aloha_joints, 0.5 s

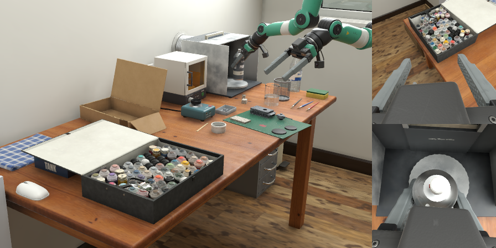R joints 77 6 73 10 -42 -16, 128 -616 135, 25 -56 -79, -91 -41 0, 52. L joints 0 12 95 0 -49 0, 535 200 317, 84 0 -54, 0 -100 0, 80. Torso joints 527. Base. Camera 1501 1375 686, -45 -82 -34, -88 47 2
[-0.001, 0.208, 1.652, -0.003, -0.860, 0.002, 1.00, 1.335, 0.101, 1.280, 0.168, -0.738, -0.278, 0.65, 0.527, 0.000, 0.000, 0.000]

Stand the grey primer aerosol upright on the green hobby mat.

[-0.001, 0.209, 1.651, -0.001, -0.860, 0.001, 1.00, 1.179, -0.245, 1.662, 0.291, -0.806, -0.478, 0.52, 0.527, 0.000, 0.000, 0.000]
